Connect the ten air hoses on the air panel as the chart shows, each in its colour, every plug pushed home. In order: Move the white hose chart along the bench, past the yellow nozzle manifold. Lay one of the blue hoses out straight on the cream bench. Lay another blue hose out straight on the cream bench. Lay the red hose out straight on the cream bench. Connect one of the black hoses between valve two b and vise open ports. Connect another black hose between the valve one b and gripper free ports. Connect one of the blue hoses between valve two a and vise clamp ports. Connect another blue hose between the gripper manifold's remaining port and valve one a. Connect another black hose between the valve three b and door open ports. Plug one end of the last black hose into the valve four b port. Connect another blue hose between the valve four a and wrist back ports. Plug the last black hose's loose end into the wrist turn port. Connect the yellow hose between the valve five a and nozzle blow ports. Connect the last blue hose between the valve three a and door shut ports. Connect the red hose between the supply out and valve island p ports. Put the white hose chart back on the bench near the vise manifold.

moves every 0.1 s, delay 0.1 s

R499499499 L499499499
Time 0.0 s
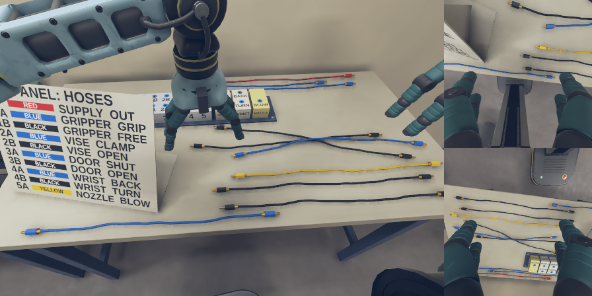C551 R577555310500600500402500481111t519434631i519566631m481566631r481434631e610514242 L489579322500600500598500519112t519566631i519434631m481434631r481566631e420535290 E489551

B500503498
B500511494
R498499498 B500523487
B501534480
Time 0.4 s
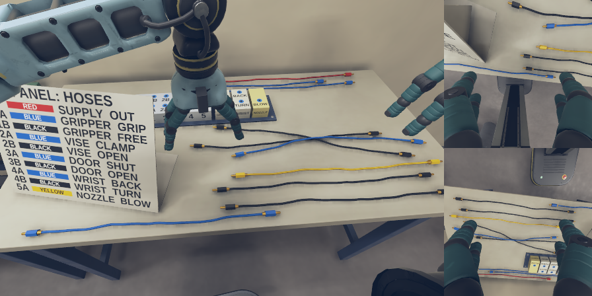C552 R576555310499600500402499481111t519434631i519566631m481566631r481434631e609514242 L488579322499600500598501519112t519566631i519434631m481434631r481566631e419535290 E489551

B501544475
B501553470
B501561466
L500500498 B502566462
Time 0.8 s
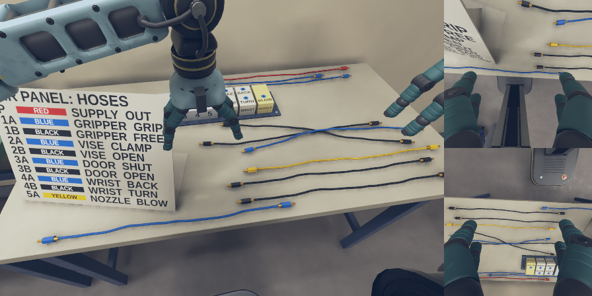C552 R576555309500600500402500481111t519434631i519566631m481566631r481434631e612514244 L488579322500600500598500519112t519566631i519434631m481434631r481566631e421535289 E489551

B503569460
B503570460
B503569461
B502566462
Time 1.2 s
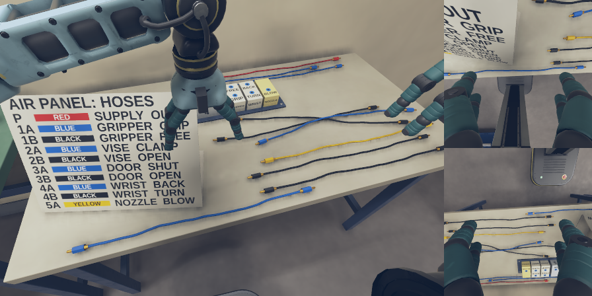C551 R577555310500600500402500481111t519434631i519566631m481566631r481434631e613514244 L489579323500600500598500519112t519566631i519434631m481434631r481566631e423535290 E489551

B502561464
B501555468
B501547474
B501537479
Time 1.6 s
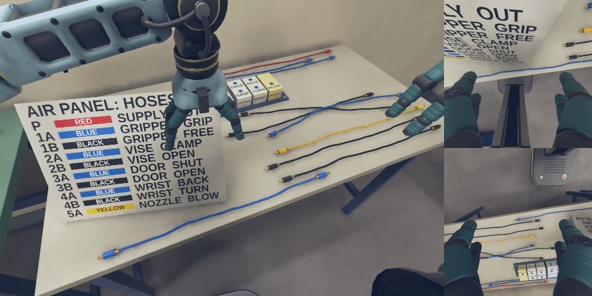C551 R577555310500600500402500481111t519434631i519566631m481566631r481434631e613514244 L489579323500600500598500519112t519566631i519434631m481434631r481566631e423535290 E489551

B501526485
B500514492
hold
hold
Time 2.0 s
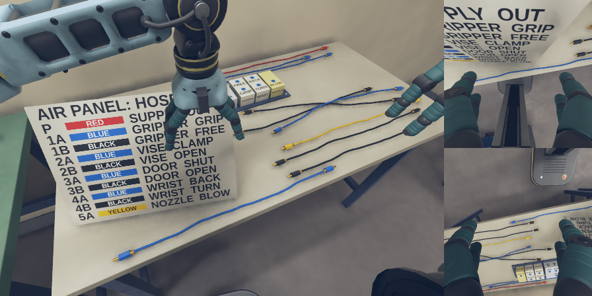C551 R577555310500600500402500481111t519434631i519566631m481566631r481434631e611514242 L489579322500600500598500519112t519566631i519434631m481434631r481566631e422535290 E489551

hold
hold
hold
hold
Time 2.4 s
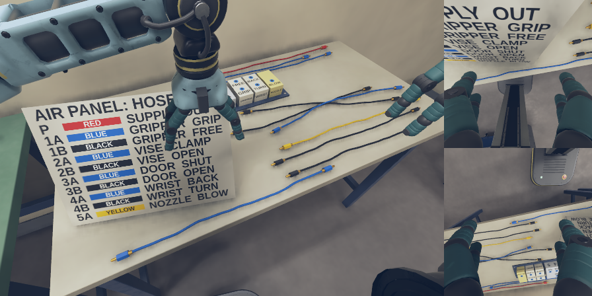C552 R577555310500600500402500481111t519434631i519566631m481566631r481434631e609514242 L489579322500600500598500519112t519566631i519434631m481434631r481566631e420535290 E489551

hold
hold
E502500
E515504
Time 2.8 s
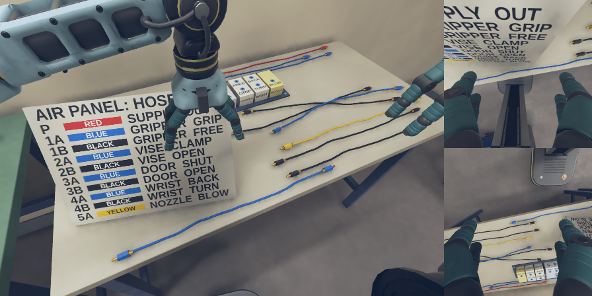C551 R577555310500600500402500481111t519434631i519566631m481566631r481434631e610514242 L489579322500600500598500519112t519566631i519434631m481434631r481566631e420535290 E489551

E535509
E548513
E543511
hold
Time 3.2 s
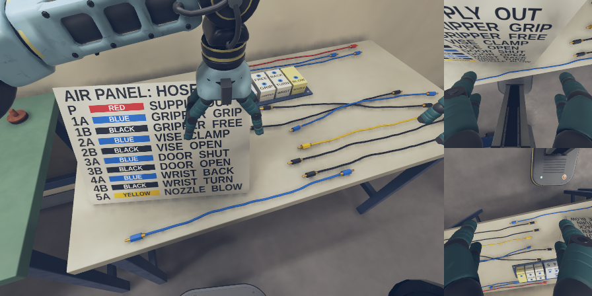C553 R586554299500600500400500494111t519434631i519566631m481566631r481434631e610514227 L501578323500600500600500506112t519566631i519434631m481434631r481566631e428534300 E496553

hold
hold
hold
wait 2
Rt500502500i500498500m500498500r500502500 L494499479t500498500i500502500m500502500r500497500
